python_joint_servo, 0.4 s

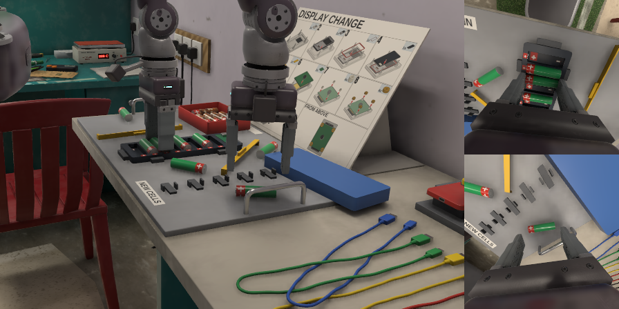R joints 5 35 35 82 0 28 107, 465 -222 70, -2 1 -100, 93 -37 -2, 73. L joints -25 53 3 117 19 7 11, 375 29 38, -1 -4 -100, -7 100 -4, 64. Torso joints 800. Base. Camera 115 -939 363, 37 87 -33, 92 -38 4
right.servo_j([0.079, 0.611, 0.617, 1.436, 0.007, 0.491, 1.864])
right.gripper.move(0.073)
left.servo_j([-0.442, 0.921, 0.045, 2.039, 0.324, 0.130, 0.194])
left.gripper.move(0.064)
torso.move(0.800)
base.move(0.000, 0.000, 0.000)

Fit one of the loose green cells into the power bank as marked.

right.servo_j([0.080, 0.618, 0.613, 1.429, 0.009, 0.498, 1.862])
left.servo_j([-0.467, 0.995, -0.028, 2.045, 0.033, 0.128, 0.508])
left.gripper.move(0.052)
